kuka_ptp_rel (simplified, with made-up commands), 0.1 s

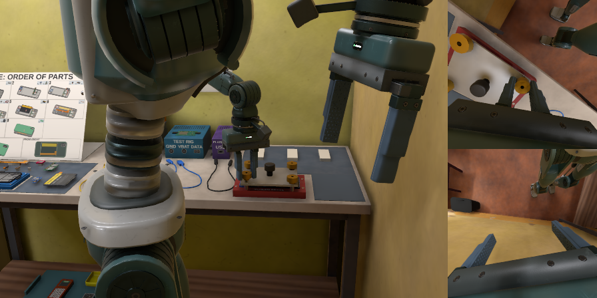R joints 12 133 -15 141 127 -68 28, 224 -331 337, -17 2 -98, -1 100 2, 110. L joints 17 72 -60 129 48 -71 153, 255 288 59, 0 0 -100, -100 -9 0, 27. Torso joints 505. Base. Camera 1 -751 500, 18 93 -33, 98 -20 -3

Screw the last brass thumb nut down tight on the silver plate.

L: PTP_REL {A1 -0.06, A2 -0.04, A3 -0.21, A4 -0.19, A5 -0.18, A6 0.26, A7 -0.99}
L: GRIP(23.2)
